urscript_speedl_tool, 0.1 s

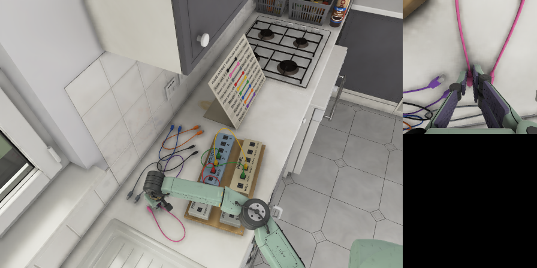R -250 1176 551, -12 98 14, -73 1 -69, 11. Base. Camera 1197, -5 79 61, 100 6 0

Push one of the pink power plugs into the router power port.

speedl(in_tool([-0.020, -0.023, -0.099, -0.35, -0.08, 0.51]), a=5)
rq_move(254)
set_base([0.000, 0.000, 0.00])
